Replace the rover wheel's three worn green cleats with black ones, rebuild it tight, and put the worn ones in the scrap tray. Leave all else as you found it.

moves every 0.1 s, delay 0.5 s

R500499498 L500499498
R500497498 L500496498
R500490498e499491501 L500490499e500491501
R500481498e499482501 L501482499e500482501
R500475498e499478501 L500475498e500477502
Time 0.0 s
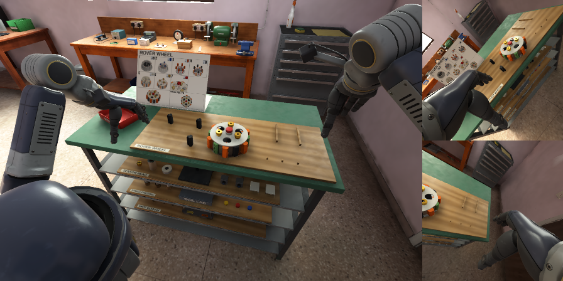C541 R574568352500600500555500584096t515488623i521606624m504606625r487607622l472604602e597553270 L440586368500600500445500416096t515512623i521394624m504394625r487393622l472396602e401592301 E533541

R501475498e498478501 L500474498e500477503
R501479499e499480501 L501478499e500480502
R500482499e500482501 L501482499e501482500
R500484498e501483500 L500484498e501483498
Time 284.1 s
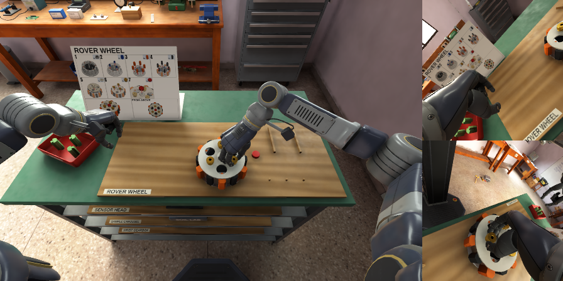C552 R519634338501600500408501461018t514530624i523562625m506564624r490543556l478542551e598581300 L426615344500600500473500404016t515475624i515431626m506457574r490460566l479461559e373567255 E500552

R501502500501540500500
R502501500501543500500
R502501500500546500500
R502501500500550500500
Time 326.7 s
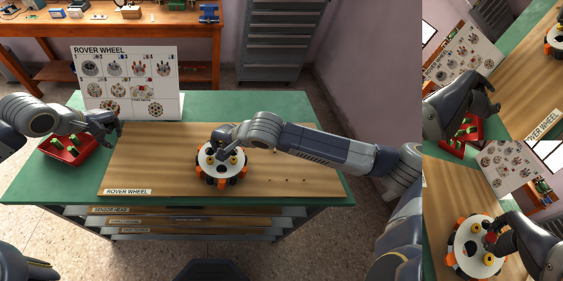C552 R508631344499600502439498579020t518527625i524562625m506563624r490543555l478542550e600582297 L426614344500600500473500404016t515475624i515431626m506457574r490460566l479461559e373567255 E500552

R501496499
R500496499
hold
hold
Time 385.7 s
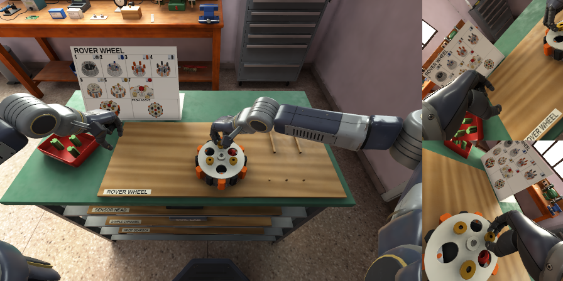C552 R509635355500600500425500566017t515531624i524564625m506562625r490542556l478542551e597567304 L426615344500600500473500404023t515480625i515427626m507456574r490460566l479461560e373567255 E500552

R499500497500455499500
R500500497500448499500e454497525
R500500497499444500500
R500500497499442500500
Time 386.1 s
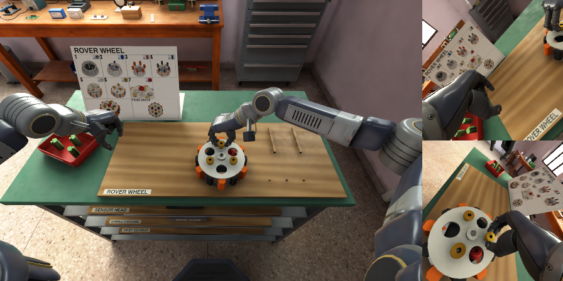C552 R509634355499600500401499516017t515530624i524564625m506562625r490542556l478542551e594575305 L426615344500600500473500404023t515480625i515427626m507456574r490460566l479461560e373567255 E500552

R501500497500442500500
R501500497500449499500t501516495i499493498m500494498
R501499497500472499500t500505499i500498499m500498499
R502499497500498499500t500499500i500501500m500501500e495496501
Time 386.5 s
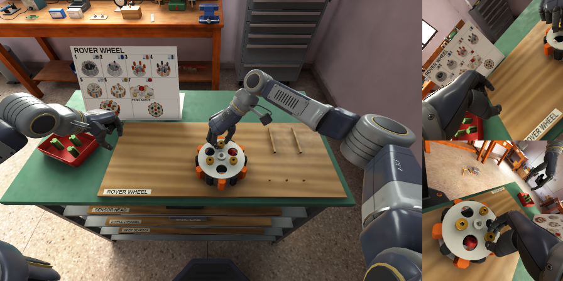C552 R509634355500600500411500454017t515531624i524564625m506562625r490542556l478542551e583577311 L426615344500600500473500404023t515480625i515427626m507456574r490460566l479461560e373567255 E500552

R503500497500527499500t499498500i500502500m500503500e533502498
R503501498500549499500t499498500i500504500m500504500 L502499499500500500500
R503500498500557500500t500497500i500505500m500505500r500500501
R502499498500558500500t501497499i500503500r500497503l500500503e563513477
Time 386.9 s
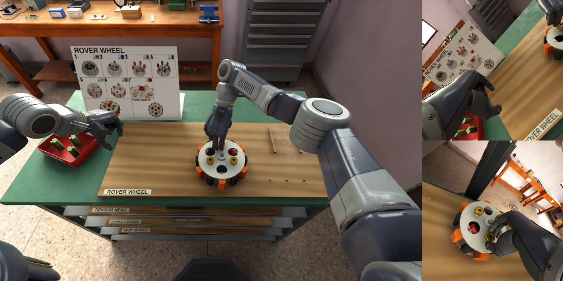C552 R509634355499600500469499405018t516530624i524564625m507562625r490542556l478542551e555572318 L427615344500600500473500404023t515480625i515427626m507456574r490460566l479461560e374567255 E500552

R501498499500558500500t501498500r500498506l501498505
R501499499500556501500r500499504l500499503e547497476 L500499499
R501499499501548501500r500500503l501498505
R501499499501540501500m500501501r500500502l501498503e523483489
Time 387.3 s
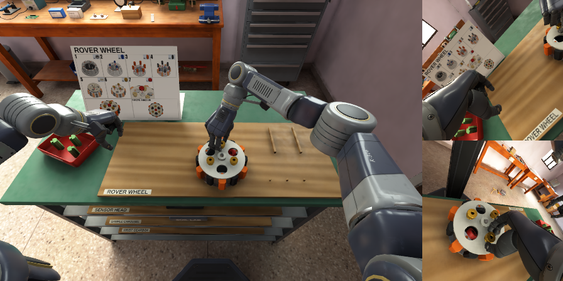C552 R509635355500600500429500430025t514527625i524567625m507565625r490542556l478542551e567574317 L427615344500600500473500404023t515480625i515427626m507456574r490460566l479461560e373567255 E500552

R500499499500536501500l501499503
R501499498500534500500r500500502l500500502e508497495
R500500498500534500500r500500502e504520492
R500500499500535501500r500500502e497535491
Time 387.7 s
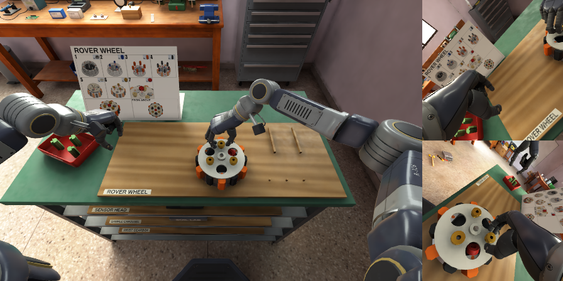C552 R509635355500600499400500507030t515524625i524569625m506568625r490540561l478540555e591576307 L426615344500600500473500404023t515480625i515427626m507456574r490460566l479461560e373567255 E500552

R500499499501537500500r500500502e487547491
R501499500501543499500e475553493
R501499500500550499500
R501500499500554500500
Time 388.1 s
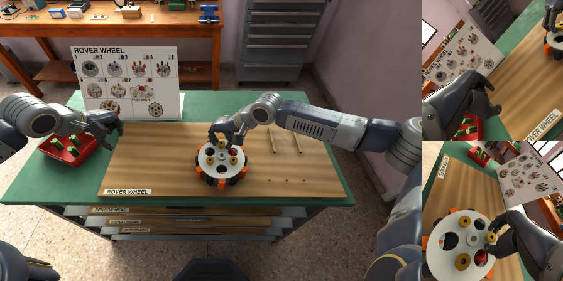C552 R509634355500600500418500557030t515524625i524569625m507569626r490540564l479539559e598571303 L427615344500600500473500404023t515480625i515427626m507456574r490460566l479461560e373567255 E500552

R500500499500557499500t500505500i500496500m500495500e451511519
R501500499500559499500t500506500i500495500m500494500
R501500499500555499500t500506500i500495500m500494500e445502516
R501501497499534499500t500501500i500495500m500495500
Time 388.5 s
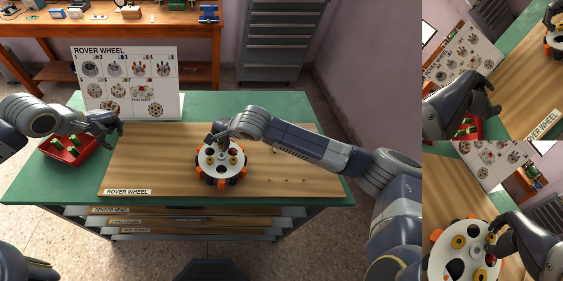C552 R509634355499600500475500597030t515524625i524569625m507569626r490540566l479539560e589593300 L426615344500600500473500404023t515480625i515427626m507456574r490460566l479461560e373567255 E500552

R501500497t501507498i499498499m500497498
R502500498499502499500t501515495i499495498m499492496r500500498l501500498
Rt502523492i498492497m499488494r500500497
Ri499491497l501500497
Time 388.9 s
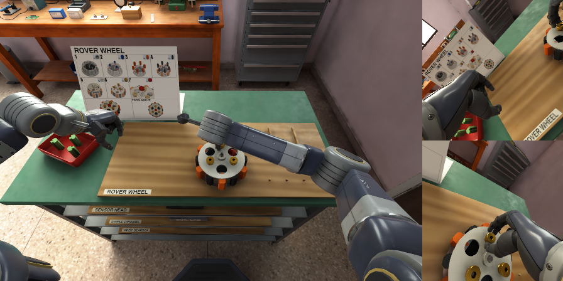C552 R509634355499600501549500587023t515527625i524565625m507565626r490540566l479539560e573597306 L427615344500600500473500404023t515480625i515427626m507456574r490460566l479461560e373567255 E500552

Ri499490497m499487495r500500497l501500497
R502499498500496500500r500500497
R502499498500475500500t500514496i499494499m500490497r500500497l500500498
R502499498500453500500t500517495i499494498m500490496r500500497l500500498e546497489
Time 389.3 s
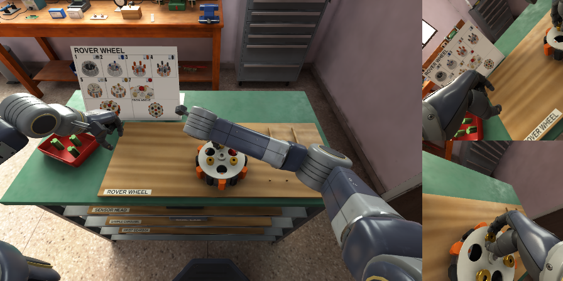C552 R509635355500600500565500576019t516530624i523563625m506564625r490540565l479539559e564597308 L427615344500600500473500404023t515480625i515427626m507456574r490460566l479461560e373567255 E500552

R502499498500443500500t499519494i499493498m500489496l500500498
R502500498500442500500t499521493i498491497m499488495r500501497l500501498e552490481
R501500499500446500500l500501498
R501499499500450501500e535478490
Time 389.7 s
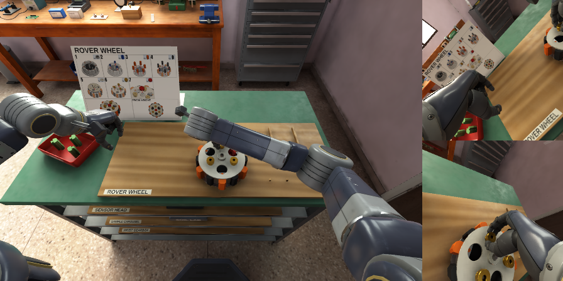C552 R509635355500600500559500581017t516531624i524562625m506564625r491540561l480539556e565597308 L427615344500600500473500404023t515480625i515427626m507456574r490460566l479461560e374567255 E500552

R502500499500454501500i499491497r499501499l500501499
R502500499500458501500
R502499499500460501500
R501499500500460501500t498521492r500502499l500501499
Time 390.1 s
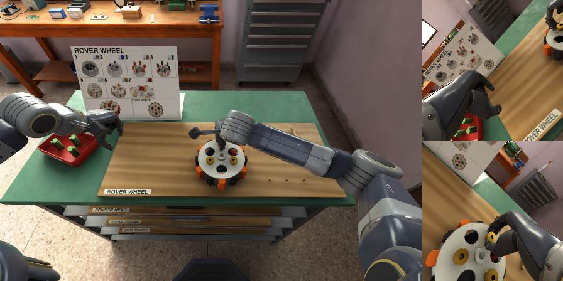C552 R509635355501600500480500598017t517531624i523562625m506564626r491540558l479540553e585594302 L427615344500600500473500404023t515480625i515427626m507456574r490460566l479461560e373567255 E500552

R501499500500460501500
R501499500500459501500
R501500500500456500500
R500500500500450500500e464491525
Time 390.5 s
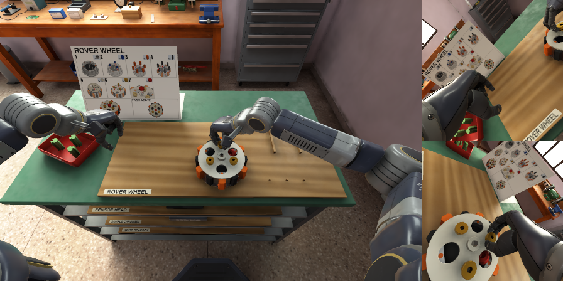C552 R509635355500600500423500564017t516531624i523562625m505564626r490541557l478541552e596586299 L427615344500600500473500404023t515480625i515427626m507456574r490460566l479461560e373567255 E500552

R500499500500446500500
R500500500500443500500e444479530
R499500499499441500500t498520493m500488494
R499499499499441500500e426477519
